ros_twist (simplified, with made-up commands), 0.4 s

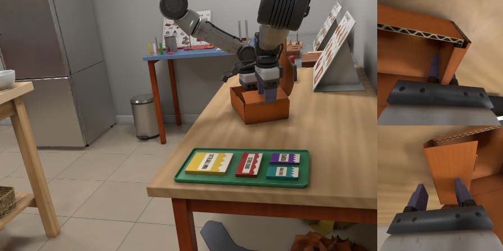R -22 -63 101, 4 15 -99, 26 95 16, 60. L 40 167 24, 0 0 -100, 27 96 0, 9. Base. Camera -660 -1096 469, 30 89 -35, 92 -36 -12

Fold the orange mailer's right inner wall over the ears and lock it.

right_twist: {linear: {x: 0.014, y: 0.048, z: -0.047}, angular: {x: 0.67, y: -0.19, z: 0.02}}
right_gripper: {position: 0.060}
left_twist: {linear: {x: 0.000, y: 0.000, z: 0.000}, angular: {x: 0.00, y: 0.00, z: 0.00}}
left_gripper: {position: 0.000}
cmd_vel: {linear: {x: 0.000, y: 0.000}, angular: {z: 0.000}}
